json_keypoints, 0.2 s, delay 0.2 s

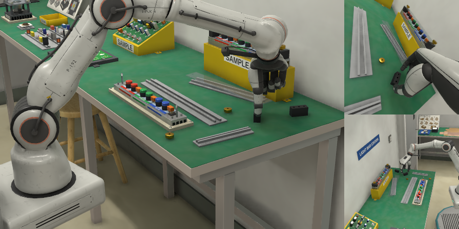R 665 -255 49, 2 2 -100, 82 57 3, 38, tips 21 25 177, 22 107 178, 9 62 106, -14 57 94, -31 55 85. Base. Camera -604 -1176 688, 64 66 -39, 71 -71 -3
{"arm": {"points": [662.9, -256.7, 169.4, 641.6, -271.4, 48.7, 689.0, -238.3, 50.2], "thumb": [21.2, 25.5, 176.7], "index": [21.7, 107.3, 177.9], "middle": [9.0, 62.1, 105.7], "ring": [-14.2, 57.2, 94.2], "little": [-30.7, 55.3, 85.1]}, "base": [0.0, 0.0, 0.000]}

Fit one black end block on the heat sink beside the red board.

{"arm": {"points": [662.2, -256.5, 153.2, 642.8, -269.8, 32.5, 686.4, -239.3, 33.9], "thumb": [21.2, 31.5, 176.7], "index": [21.7, 103.3, 177.9], "middle": [8.2, 62.1, 105.4], "ring": [-14.4, 57.2, 93.8], "little": [-29.8, 55.3, 84.5]}, "base": [0.1, 0.0, 0.000]}
